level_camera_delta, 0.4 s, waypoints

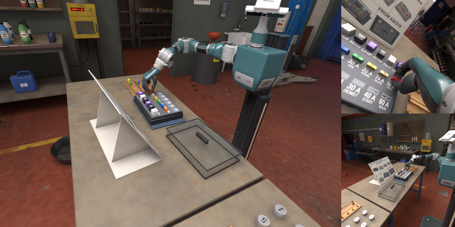R -102 474 1014, 0 100 -1, -89 0 -45, 4, tips 15 36 123, 23 56 125, 6 56 125, -10 43 56, -22 41 51. Base. Camera 545, 3 53 85, 100 -5 0

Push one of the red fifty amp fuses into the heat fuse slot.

R500506500500500500496t501513496i499493497m500494497r500500500l500500500 B500500500
